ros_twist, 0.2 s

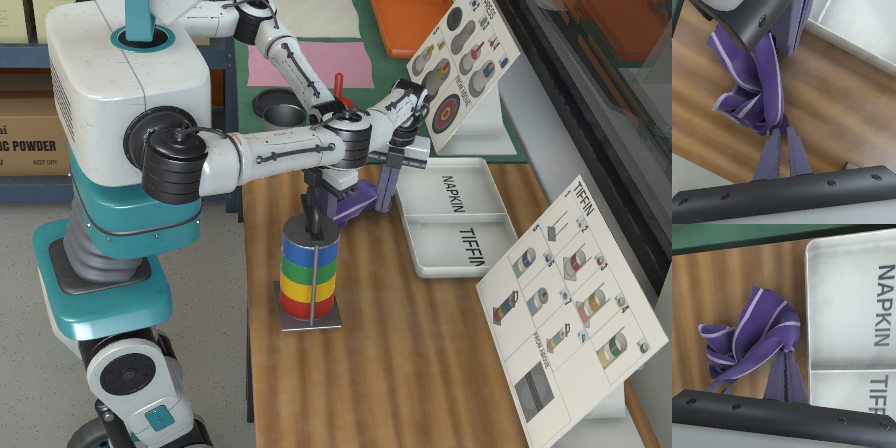R 554 24 37, -8 6 -100, 87 -49 -10, 2. L 413 5 30, 3 6 -100, 31 -95 -5, 13. Base. Camera -259 -1398 1222, 36 71 -61, 91 -40 7

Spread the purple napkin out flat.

right_twist: {linear: {x: 0.000, y: 0.000, z: 0.000}, angular: {x: 0.00, y: 0.00, z: 0.00}}
right_gripper: {position: 0.000}
left_twist: {linear: {x: -0.001, y: -0.006, z: 0.090}, angular: {x: -0.01, y: -0.01, z: 0.00}}
left_gripper: {position: 0.044}
cmd_vel: {linear: {x: 0.000, y: 0.000}, angular: {z: 0.00}}
